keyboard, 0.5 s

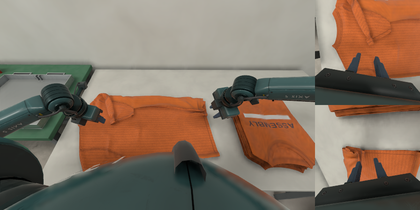R 255 463 350, -1 95 31, 18 31 -93, 36. L -250 454 301, 8 95 30, 97 0 -25, 40. Base. Head 10 50. Camera 1379, 0 77 64, 100 0 0

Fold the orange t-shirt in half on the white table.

B -121 -22 -0.1
